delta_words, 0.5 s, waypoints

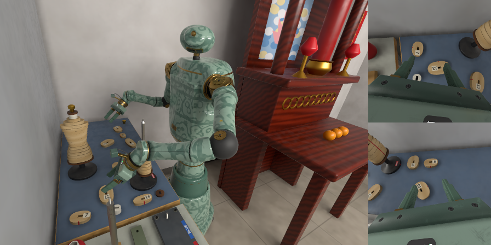R -458 535 1133, -55 65 -53, -69 0 72, 62. L -257 544 572, -71 70 -8, -13 -2 99, 73. Base. Camera 1485, 3 42 91, 100 -8 0

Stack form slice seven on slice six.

R right 1 down 2 near 1 tipaway 0 close 1 L left 68 down 96 near 52 ccw 22 B500500500
